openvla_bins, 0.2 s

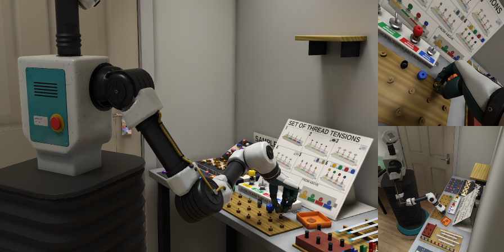R 297 264 1533, 1 98 21, 87 -11 49, 8, tips 15 34 125, 24 57 126, 6 57 126, -10 41 60, -21 40 54. Base. Camera 617, -1 -98 -20

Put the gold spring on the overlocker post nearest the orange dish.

129 112 127 128 128 128 0 128 128 128 128 128 128 128 128 128 128 128 128 128 128 128 128 128 128
